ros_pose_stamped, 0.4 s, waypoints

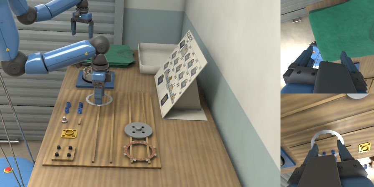R 451 -281 83, 0 -1 -100, -44 -90 0, 64. L 553 352 137, 0 0 -100, 72 -70 0, 94. Base. Camera 43 -1519 777, 38 80 -46, 91 -40 7
right_pose: {position: {x: 0.4514, y: -0.2811, z: 0.0827}, orientation: {x: 0.975, y: -0.223, z: 0.002, w: 0.003}}
right_gripper: {position: 0.0645}
left_pose: {position: {x: 0.5533, y: 0.3521, z: 0.1369}, orientation: {x: -0.921, y: -0.390, z: 0.001, w: 0.002}}
left_gripper: {position: 0.0940}
base: {forward: 0.0000, left: 0.0000, turn_left: 0.000}

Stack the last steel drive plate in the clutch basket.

right_pose: {position: {x: 0.4821, y: -0.1854, z: 0.0927}, orientation: {x: 0.978, y: -0.208, z: -0.001, w: 0.001}}
right_gripper: {position: 0.0674}
left_pose: {position: {x: 0.5537, y: 0.3511, z: 0.1363}, orientation: {x: -0.921, y: -0.389, z: 0.000, w: -0.003}}
base: {forward: -0.0004, left: 0.0007, turn_left: 0.000}
